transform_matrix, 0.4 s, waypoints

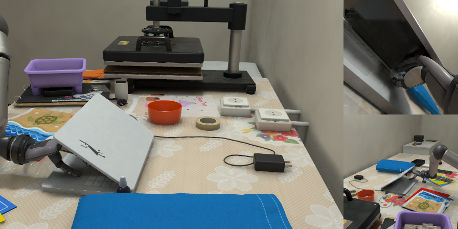R 295 -672 33, 50 -51 -70, 49 -50 71, 34, tips 13 25 104, 18 77 106, 3 68 106, -10 76 103. Camera 5 -1340 430, 59 72 -35, 78 -63 2
matrix: 0.711 0.492 0.503 0.295 0.703 -0.498 -0.507 -0.672 0.001 0.714 -0.700 0.033; gripper: 0.034; thumb: 0.013 0.025 0.104; index: 0.018 0.077 0.106; middle: 0.003 0.068 0.106; ring: -0.010 0.076 0.103

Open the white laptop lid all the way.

matrix: 0.712 0.499 0.494 0.304 0.703 -0.506 -0.501 -0.680 0.000 0.704 -0.710 0.029; gripper: 0.081; thumb: 0.017 -0.050 0.063; index: 0.018 0.111 0.089; middle: 0.004 0.125 0.076; ring: -0.010 0.107 0.091
